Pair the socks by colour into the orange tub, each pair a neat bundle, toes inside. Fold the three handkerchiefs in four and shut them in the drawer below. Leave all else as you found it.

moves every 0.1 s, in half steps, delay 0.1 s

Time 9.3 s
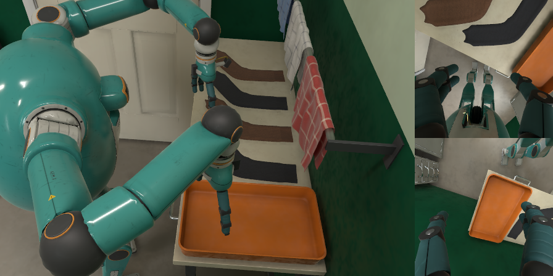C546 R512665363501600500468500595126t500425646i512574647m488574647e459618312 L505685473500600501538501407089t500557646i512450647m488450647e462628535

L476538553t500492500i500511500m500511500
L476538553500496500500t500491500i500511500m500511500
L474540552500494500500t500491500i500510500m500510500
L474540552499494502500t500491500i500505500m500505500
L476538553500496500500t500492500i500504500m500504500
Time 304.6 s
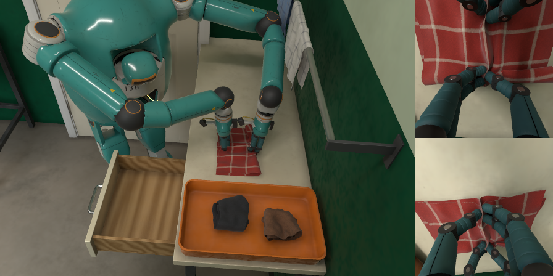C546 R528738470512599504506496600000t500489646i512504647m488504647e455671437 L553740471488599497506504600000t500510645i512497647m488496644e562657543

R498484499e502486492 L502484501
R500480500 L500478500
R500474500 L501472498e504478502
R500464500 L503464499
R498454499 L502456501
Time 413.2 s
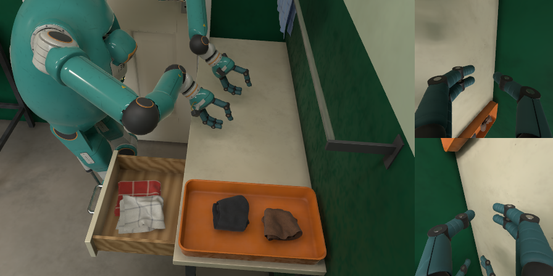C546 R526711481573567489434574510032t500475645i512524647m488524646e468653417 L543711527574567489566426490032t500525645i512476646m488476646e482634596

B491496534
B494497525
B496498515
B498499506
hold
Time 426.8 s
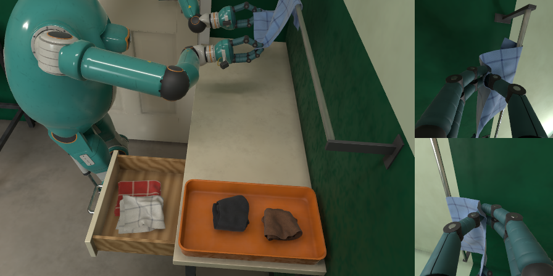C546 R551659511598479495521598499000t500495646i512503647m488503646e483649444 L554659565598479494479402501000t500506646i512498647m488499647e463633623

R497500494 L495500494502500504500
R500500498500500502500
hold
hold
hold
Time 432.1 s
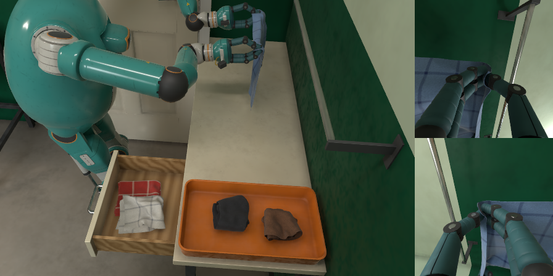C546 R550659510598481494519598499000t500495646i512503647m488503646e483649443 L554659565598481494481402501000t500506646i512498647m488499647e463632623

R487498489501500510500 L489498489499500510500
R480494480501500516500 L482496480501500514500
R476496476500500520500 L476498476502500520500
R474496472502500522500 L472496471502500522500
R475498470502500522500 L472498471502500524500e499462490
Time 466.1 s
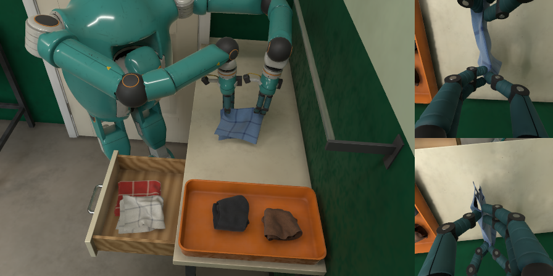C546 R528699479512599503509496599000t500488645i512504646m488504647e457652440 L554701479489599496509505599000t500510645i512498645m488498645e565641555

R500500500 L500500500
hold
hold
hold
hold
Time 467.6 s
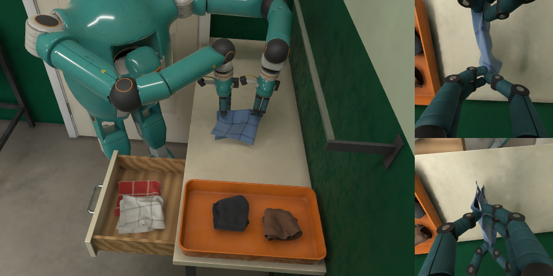C546 R522696470512599507508492599000t500488645i512504646m488504647e452653433 L548697470488599500508501600000t500510645i512498645m488498645e565642546

R460486452506498500500 L462486456504498499500
R459488456506498500500e457498455 L460488458506498500500
R456490459504498501500 L459490459506498500500
R455494461504498501500 L456492462
R455496463506498500500 L455496466504498499500
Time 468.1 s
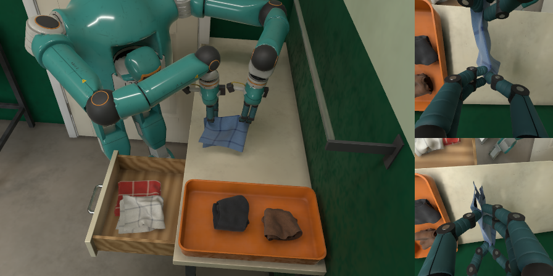C546 R510693459512599512506488599000t500488645i512504646m488504647e439653421 L536695459489599504506497600000t500510645i512498645m488498645e561642530

R452500466507498499500 L452500469508498500500
R449502469508500500500 L450502468508500500500
R448504468508500500500 L448502468508502500500e474496446
R446504469508500500500 L446504469508500500500
R445506470510500501500 L445506470507500499500
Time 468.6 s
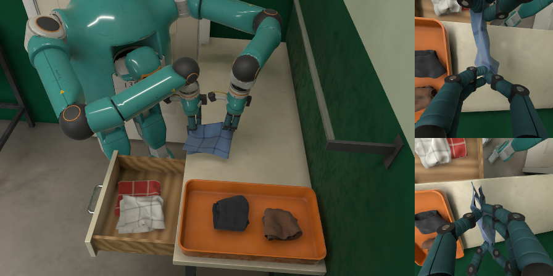C546 R496694450513597519506480598000t500488645i512504646m488504647e424658412 L521696450489599512506488599000t500509645i512498645m488497645e554642514

R445508470510500501500 L446508472507500499500
R446508472508500500500 L446506472508500500500
R445508476508500500500 L446508475508500500500
R445510479508500500500 L446510478508500500500
R446510480508500500500 L445510482508500500500
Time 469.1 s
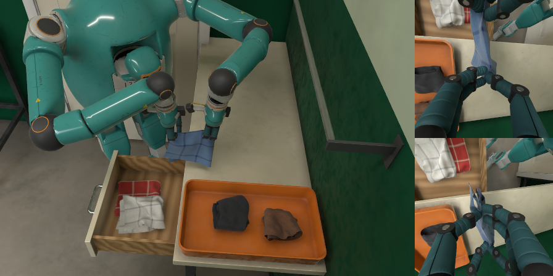C546 R481696443514595527506472596000t500488645i512504646m488504647e406662407 L506698443490597520506480598000t500509645i512498645m488497645e544644500

R443514486508500500500 L443514486508500500500
R441518492510500501500 L441518492508500500500
R438522497510500501500 L439522499508500500500
R439524502508500500500 L441524503507500499500
R443526506508500500500 L445528507507502499500
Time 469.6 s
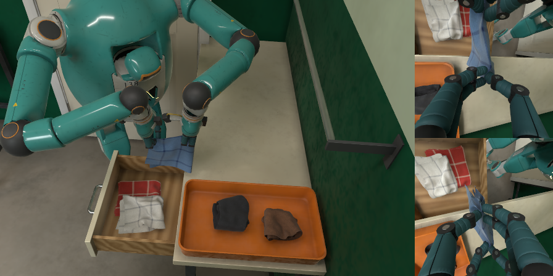C546 R466701442514593534506465593000t500488645i512504646m488504647e387666406 L491703442491596528505473596000t500509645i512498645m488497645e534648491

R448530510508500500500 L449532509508500500500e472514480
R456534513508500500500 L458536511508500500500
R466538514508500500500 L468538513507500501500
R473540516508500500500 L476540516507500501500
R479540516506500500500 L482540516506500500500
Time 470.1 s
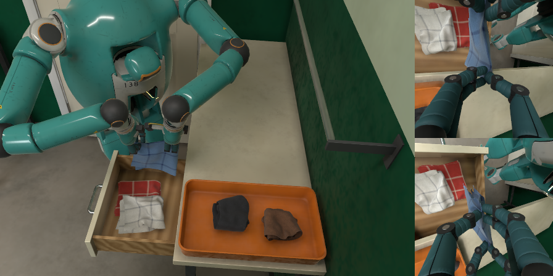C546 R455711445514590542506457590000t500489645i512504646m488504647e374672409 L480713446491593535506466594000t500509645i512498645m488497645e528653487

R486532514504500501500 L486532511504500499500
R490522510503500500500 L492522509
R496512504 L497512506
hold
hold
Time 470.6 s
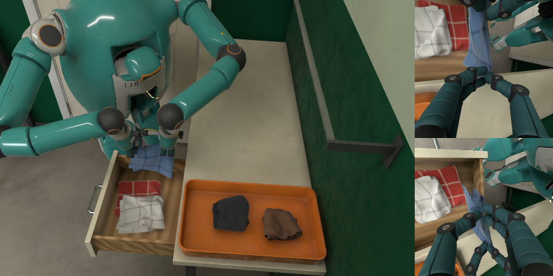C546 R452716448514589543505456589000t500489645i512504646m488504647e371675411 L478718448491593537505464593000t500509645i512498645m488497645e526657487

hold
hold
hold
hold
hold
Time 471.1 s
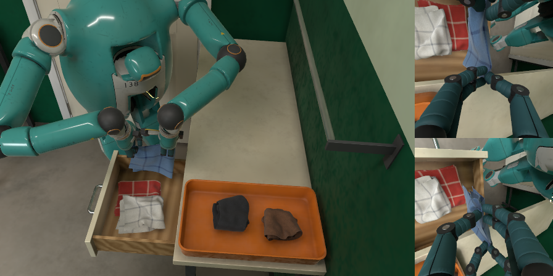C546 R452716448514589543505456589000t500489645i512504646m488504647e371675411 L478718448491593537505464593000t500509645i512498645m488497645e526657487

hold
hold
hold
hold
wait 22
R499504493501500501500 L500506492501500501500
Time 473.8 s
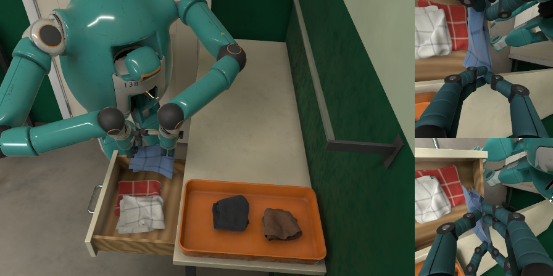C546 R452716447514589543505456589000t500489645i512504646m488504647e371675411 L478718448491593537505464593000t500509645i512498645m488497645e526657487

R499512484 L499512484
R497520480503500500500 L497520480503500500500
R497526483 L499526482
R497532492503500500500 L497530492503500500500
R500534503503500500500 L499534501503500500500
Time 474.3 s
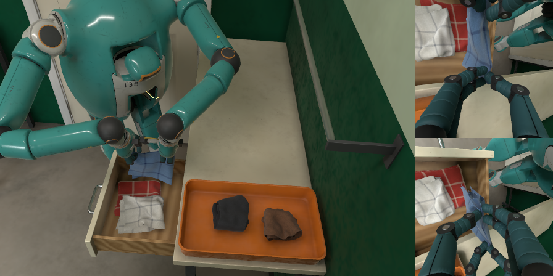C546 R452723444513588546505453588000t500489645i512504646m488504647e369677412 L477725444491591539505461592000t500509645i512498645m488497645e521660485

R500532508503500500500 L501534510
R501526513 L503528514501500499500
R501520521504502499500 L503520520504500499500
R501516530 L503516528
R502514535503500500500 L504514535503500500500
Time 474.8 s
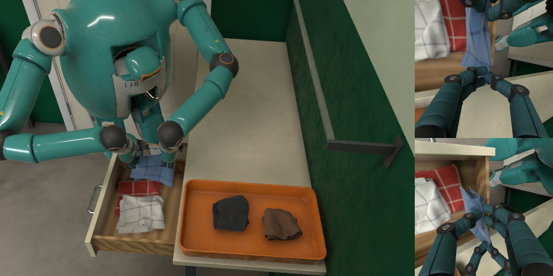C546 R452729449514587548506451587000t500489645i512504646m488504647e369681415 L478731449491591541505459591000t500509645i512498645m488497645e522664487

R503512537 L504514538503500500500
R503512537503500500500 L504514535503500500500
R503514537 L503514534503500500500e518504516
R502516535503500500500 L503516537503500500500
R502518535 L503518537503500500500
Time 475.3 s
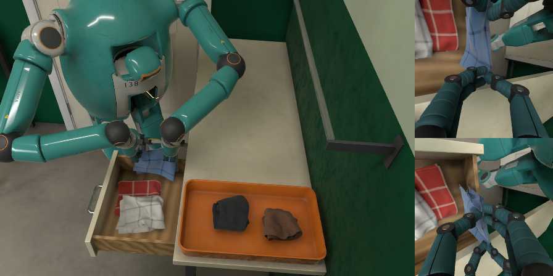C546 R453733459514585550505449586000t500489645i512505646m488504647e371686417 L479735459491590543505457590000t500509645i512498645m488497645e528666492

R500520528 L503520528
R501518516501500499500 L500520514
R499520496 L500520494
R497522477499500501500 L497520477
R496522467496500501500 L496520467497500500500
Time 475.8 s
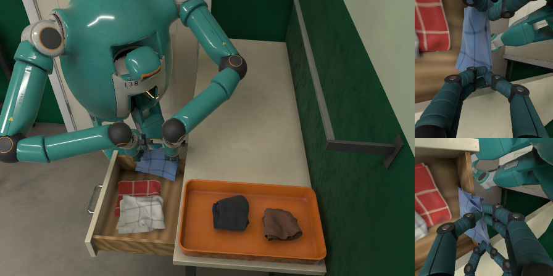C546 R453740460514585550505449586000t500489645i512505646m488504647e371689419 L478741460491589544505456590000t500509645i512498645m488497645e527670493

R494520466494500500500 L496520467494500500500
R494518469494500500500 L494518469493502501500
R494516469493500499500 L494516469492500500500
R493516470492500500500 L494516469492500500500
R491516469492500500500 L493518470492500500500
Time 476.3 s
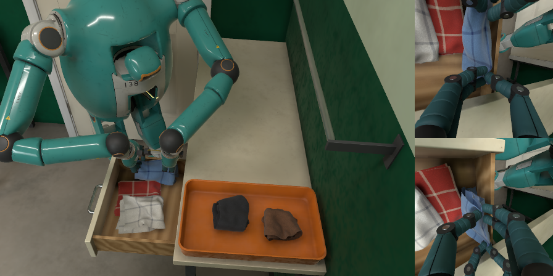C546 R451744452514588545505454589000t500489645i512505646m488504647e369687419 L477746452491592539505462592000t500509645i512498645m488497645e521671489

R493518470492500500500 L493518470490500501500
R493518470490500501500 L493518470490500501500
R493518470490502501500 L493518470490500501500
R493518470492502500500 L491518472490500501500
R491520472490500501500 L491518472489500500500
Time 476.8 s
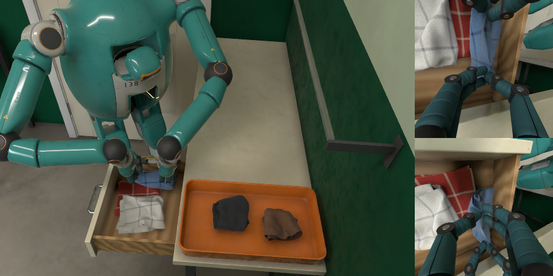C546 R449749443514592538506461592000t500489645i512504646m488504647e367686418 L475751443490595531506470595000t500509645i512499645m488497645e516673488

R491518472489500500500 L491518472489500500500
R491518472489500500500 L493520473489500500500
R491520475487500501500 L493520473487500501500
R491520475486500500500 L490520473486500500500
R491518472486500500500 L491518472486500500500
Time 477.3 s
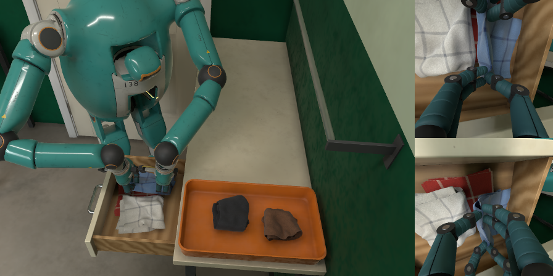C546 R447755435513595527506472596000t500489645i512504646m488504647e366686418 L473756435490598520506481598000t500509645i512499645m488497645e511675487

R491516475487500501500 L491516475487500501500
R493514479489500500500 L491512477489500500500
R494510483492500500500 L494510483492500500500
R497506489494500500500 L497508489493500501500
R499504493
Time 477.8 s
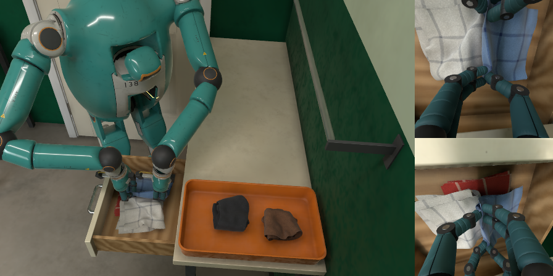C546 R445758429513598518506481598000t500489645i512504646m488504647e365685418 L471760430489599510506490599000t500509645i512499645m488498645e509677486

R499502499499500501500 L501500499
hold
L500500500
hold
Rt500519490i500486493m500485492 Lt500482490i500512494m500512494
Rt500509495i500497497m500496496 Lt500492495i500501498m500502498
R500498500499500499500t500496499i500510500m500510499 L500498500499500499500t500506500i500487501m500488501
R500498497497500500500t500490501i500515501m500515500 L500498500497500500500t500512501i500482502m500483502
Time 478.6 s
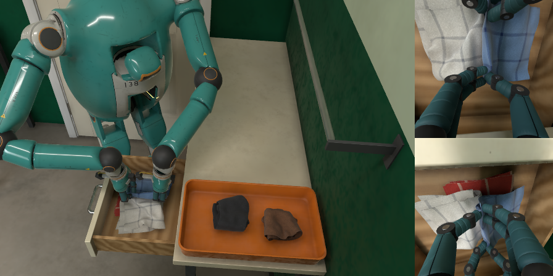C546 R445758429512598517506482598001t500489644i512507645m488507645e365685418 L471760429489599510506491599000t500509644i512495645m488495645e509677486

R500498497t500488502i500515501m500516501 L500496497497500500500t500513502i500483502m500483502
R500498500497500500500t500493502i500509501m500509501 L500498497497500500500t500508501i500491501m500491501
R500496500i500503500 L499498499t500502500m500497500
Rm500500501 L500498500497500500500
R501498499497500500500m500499500
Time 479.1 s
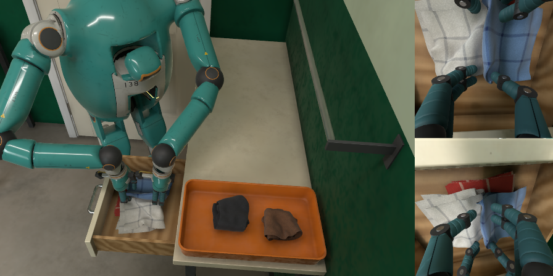C546 R445757429512598515506484599025t500478646i512520647m488521647e365685418 L471759429489599507506494600024t500521646i512480647m488480647e511677487

Rm500499500
hold
hold
L500498500
R500498500 Le506492497
R500488500 L501490499497500500500
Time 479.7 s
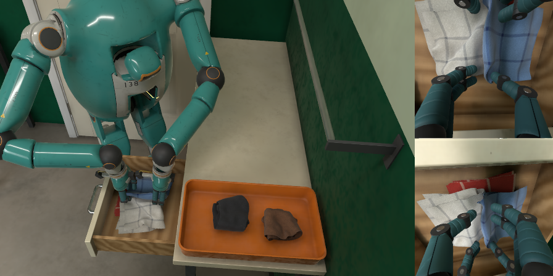C546 R445757429512598514506485599025t500478646i512520647m488520647e365685418 L471759429489599507506494600024t500521645i512480647m488480647e511676487

R499478499497500500500 L501478499
R497464497493500501500 L501464496494500500500
R494456497493500501500 L500456497493500501500
R494456497492500500500 L503452500493500501500
R493460496 L503450503494500500500
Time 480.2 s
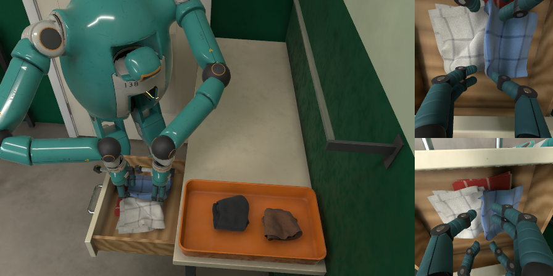C546 R444747428512599508506491599025t500478646i512520647m488520647e363680416 L471749428489599501506499600024t500521645i512480647m488480647e518671487

R491462494494500500500 L503452506497500500500
R489462494494500500500 L506452506497500500500
R486466494494500500500 L509452508497500500500
R484468493496500501500 L510452513497500500500e528470508
R484474493496500501500 L510458513e528472508
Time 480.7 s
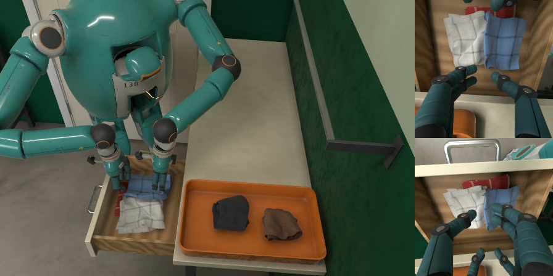C546 R441738427512599504506496600025t500478646i512520647m488520647e360674414 L473737430489599498506503600024t500521645i512480647m488480647e526664489

R486478494496500501500 L510462513499500501500e524478510
R489486494496500501500 L507474513499500501500
R491488494 L506478506
L504492504
hold
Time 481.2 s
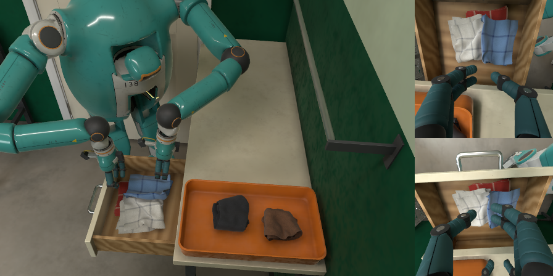C546 R438733425511599500506499600025t500478646i512520647m488520647e358670414 L475728433488599496506504600024t500521645i512480647m488480647e530660491

hold
R489500492500500497500t500505500i500497500m500496500 L501492504t500503500i500497500m500497500
R474500483500500494500i500495500m500495500 L504486510t500511500i500489500m500489500
R460502475500500492500t500502499i500498500m500499500 L510478516t500519500i500481500m500481500
R455504466499500490500t500506498i500496499m500496499 L516474521t500524500i500475500m500475500
